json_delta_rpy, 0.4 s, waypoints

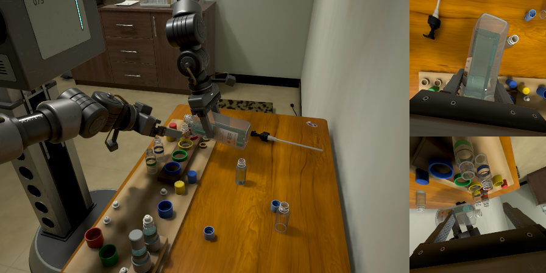R 448 -64 140, 33 75 -57, -91 41 0, 110. L 579 9 113, 29 -3 -96, -10 -99 0, 59. Base. Camera 794 -728 590, -26 79 -55, 95 31 -2

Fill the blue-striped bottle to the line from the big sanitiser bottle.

{"right": {"position": {"x": -0.5, "y": -2.4, "z": 0.2}}, "left": {"position": {"x": 0.3, "y": -7.6, "z": 1.5}, "rotation": {"roll": 0.0, "pitch": 0.1, "yaw": 0.0}, "grip": 0.48}}
